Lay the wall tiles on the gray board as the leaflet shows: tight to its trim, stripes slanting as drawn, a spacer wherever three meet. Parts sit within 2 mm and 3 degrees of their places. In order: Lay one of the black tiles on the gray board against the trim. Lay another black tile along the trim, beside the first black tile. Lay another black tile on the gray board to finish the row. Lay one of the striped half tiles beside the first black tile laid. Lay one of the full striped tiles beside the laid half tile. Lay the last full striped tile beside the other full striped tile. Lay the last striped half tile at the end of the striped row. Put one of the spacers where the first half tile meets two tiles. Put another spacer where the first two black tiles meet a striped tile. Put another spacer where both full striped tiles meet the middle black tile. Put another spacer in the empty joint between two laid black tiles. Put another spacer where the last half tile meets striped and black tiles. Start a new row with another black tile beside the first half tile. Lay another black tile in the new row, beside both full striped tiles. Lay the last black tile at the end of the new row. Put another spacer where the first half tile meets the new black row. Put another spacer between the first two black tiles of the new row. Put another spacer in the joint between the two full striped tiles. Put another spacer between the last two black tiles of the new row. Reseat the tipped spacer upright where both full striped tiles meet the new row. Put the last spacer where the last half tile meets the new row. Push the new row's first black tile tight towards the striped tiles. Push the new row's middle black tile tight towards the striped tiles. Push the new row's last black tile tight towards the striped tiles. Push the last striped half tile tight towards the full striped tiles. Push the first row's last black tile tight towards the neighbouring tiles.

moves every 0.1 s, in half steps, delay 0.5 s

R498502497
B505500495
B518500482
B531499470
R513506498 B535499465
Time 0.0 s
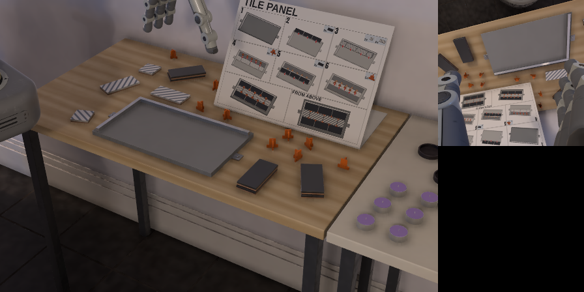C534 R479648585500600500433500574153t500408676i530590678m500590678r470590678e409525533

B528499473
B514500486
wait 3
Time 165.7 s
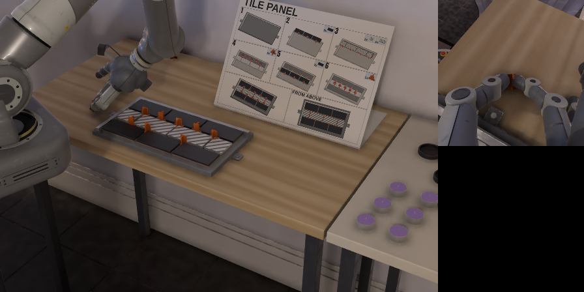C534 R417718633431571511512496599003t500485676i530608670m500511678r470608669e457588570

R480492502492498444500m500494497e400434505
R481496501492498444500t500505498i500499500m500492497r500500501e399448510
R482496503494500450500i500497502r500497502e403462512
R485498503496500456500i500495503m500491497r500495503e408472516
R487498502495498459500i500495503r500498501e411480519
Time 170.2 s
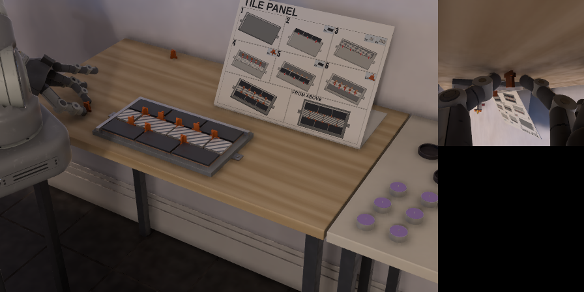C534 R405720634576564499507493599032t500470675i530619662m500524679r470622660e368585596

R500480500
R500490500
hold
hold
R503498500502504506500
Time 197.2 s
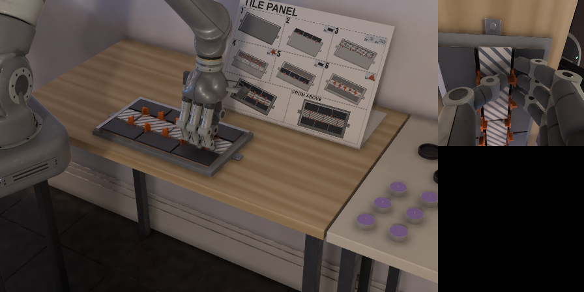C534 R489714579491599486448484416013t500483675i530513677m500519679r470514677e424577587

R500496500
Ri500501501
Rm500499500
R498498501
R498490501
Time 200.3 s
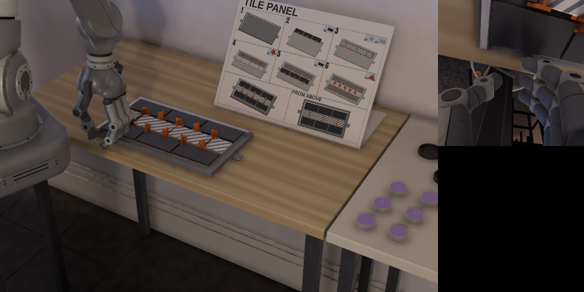C534 R426715588492599487592503462027t500474675i530525679m500524678r470524678e402557566

R499500498i500501500
R500500493
R511500475i500501499
R531500458
R560500447
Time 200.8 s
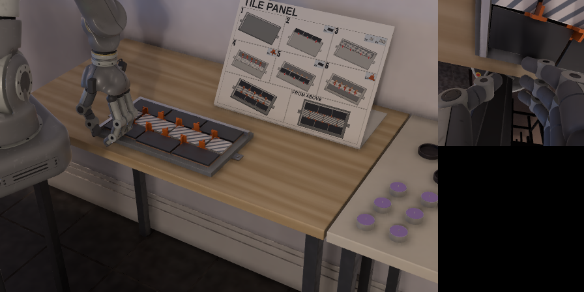C534 R428715590492599486592503461027t500474675i530524678m500524678r470524678e403558568

R580500443
R571500452i500500501
R551500468
R530500491
R517500507i500499500
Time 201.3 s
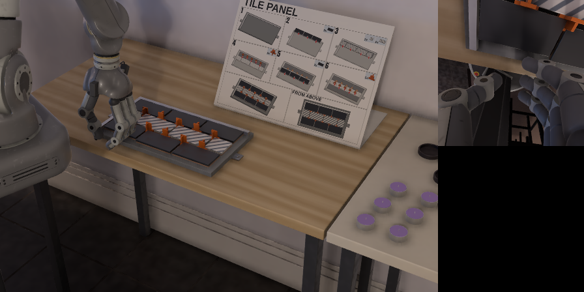C534 R431715585492599487592503462027t500474675i530525678m500524678r470524678e405557566

R508500511
R504500509
hold
hold
R499500498
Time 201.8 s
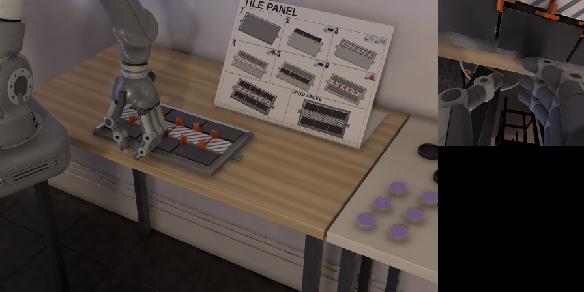C534 R447715575491599487592503461027t500474675i530525678m500524678r470524678e414558564

R500500493
R513500476
R533500460
R560500447
R578500444
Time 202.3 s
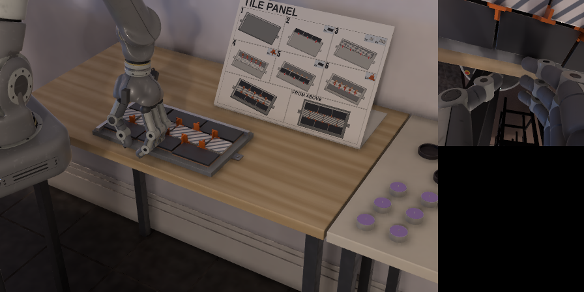C534 R449715577492599487592503461027t500474675i530524678m500524678r470524678e414559565

R571500454
R553500467
R529500489
R515500507
R508500511
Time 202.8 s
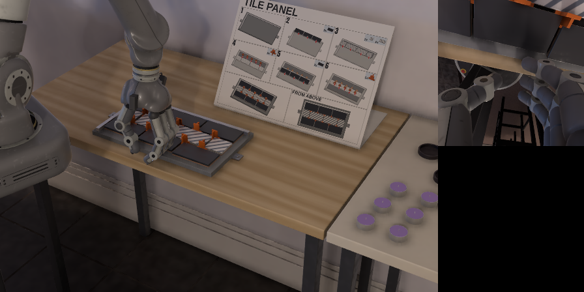C534 R456715569492599487592503462027t500474675i530524678m500524678r470524678e419559563

R506500508
R503500505
hold
R499500498i500501500
R498500494500498500500
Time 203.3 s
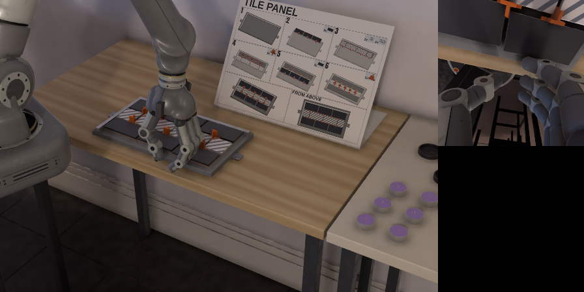C534 R469715563491599487592503461027t500474675i530524678m500524678r470524678e426561562

R504500485501490502500
R516500474504478502500
R537500459508458501500
R555502446511440502500
R567502442512430503500
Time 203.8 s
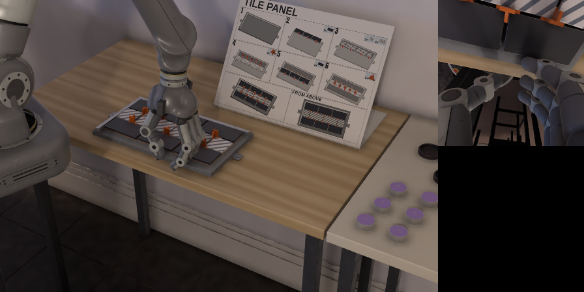C534 R469715564492599487592503461027t500474675i530524678m500524678r470524678e426561563

R572502446511426502500
R569502466510424500500
R561504489510422500500
R556504519509422499500
R555504547509424496500
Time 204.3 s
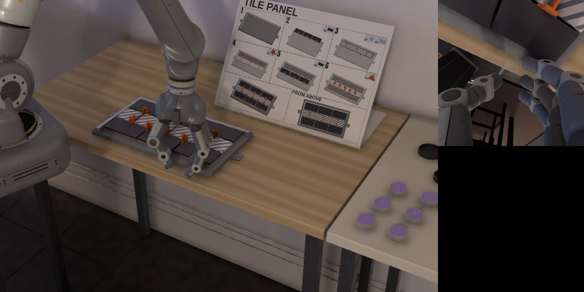C534 R477715555494599490600505492027t500474675i530525678m500524678r470524678e433560555

R545502549508440497500
R529500534505462497500
R514500517503482498500
R505500507502494499500
hold
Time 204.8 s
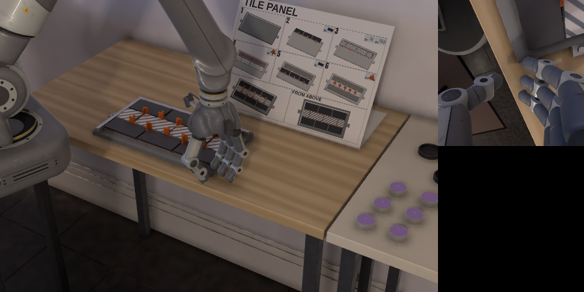C534 R495716550497600496578504562027t500474675i530525678m500524678r470524678e445563542

hold
R492500506
R488500511
R491500509
R498500504
